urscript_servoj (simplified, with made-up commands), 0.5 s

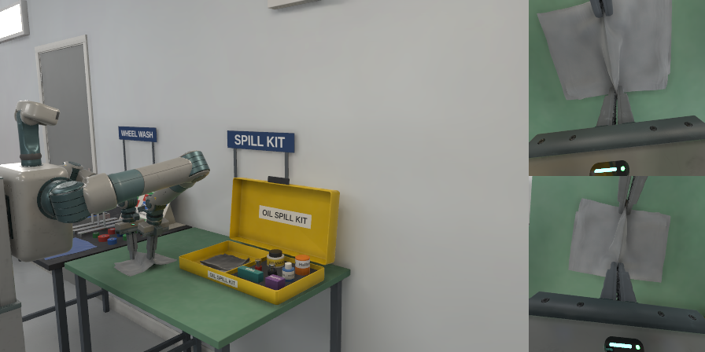R joints 102 13 -123 108 -89 43 2, 521 45 53, 0 25 -97, 100 0 0, 3. L joints 88 43 -110 116 80 -67 -15, 521 186 18, 0 -9 -100, -100 0 0, 4. Torso joints 737. Base. Camera -503 -1559 697, 73 66 -16, 67 -74 -1
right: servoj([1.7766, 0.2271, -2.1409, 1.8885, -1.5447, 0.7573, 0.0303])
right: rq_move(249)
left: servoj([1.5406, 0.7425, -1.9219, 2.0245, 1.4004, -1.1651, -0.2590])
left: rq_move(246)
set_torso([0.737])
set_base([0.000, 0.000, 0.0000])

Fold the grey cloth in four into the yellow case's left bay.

right: servoj([1.8083, 0.2406, -2.1176, 1.9059, -1.5076, 0.7806, 0.0173])
right: rq_move(255)
left: servoj([1.5910, 0.7560, -1.8932, 2.0539, 1.4569, -1.2085, -0.2610])
left: rq_move(255)
set_base([0.000, 0.000, 0.0002])
